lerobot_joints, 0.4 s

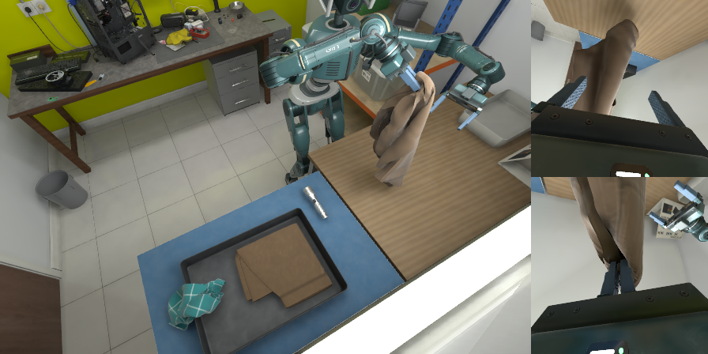R joints 124 41 -84 95 97 -65 27, 532 -87 533, 66 47 -58, -58 81 0, 6. L joints 87 49 -75 78 130 -67 -56, 567 159 316, 15 -81 -56, 98 18 0, 110. Torso joints 405. Base. Camera 910 -745 1021, -50 21 -84, 44 90 -4
{"right_j1.pos": 124.3, "right_j2.pos": 40.5, "right_j3.pos": -84.2, "right_j4.pos": 94.7, "right_j5.pos": 96.9, "right_j6.pos": -65.2, "right_j7.pos": 27.0, "right_grip.pos": 5, "left_j1.pos": 86.9, "left_j2.pos": 49.1, "left_j3.pos": -75.1, "left_j4.pos": 78.2, "left_j5.pos": 129.9, "left_j6.pos": -66.8, "left_j7.pos": -56.1, "left_grip.pos": 100, "t1.pos": 404.9, "forward.pos": 0.0, "left.pos": 0.0, "turn_left.pos": 0.0}

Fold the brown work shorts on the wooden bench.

{"right_j1.pos": 124.4, "right_j2.pos": 40.6, "right_j3.pos": -84.1, "right_j4.pos": 94.8, "right_j5.pos": 96.7, "right_j6.pos": -65.0, "right_j7.pos": 27.2, "right_grip.pos": 4, "left_j1.pos": 86.9, "left_j2.pos": 49.1, "left_j3.pos": -75.1, "left_j4.pos": 78.3, "left_j5.pos": 129.9, "left_j6.pos": -66.8, "left_j7.pos": -56.1, "left_grip.pos": 100, "t1.pos": 405.0, "forward.pos": 0.0, "left.pos": 0.0, "turn_left.pos": 0.0}
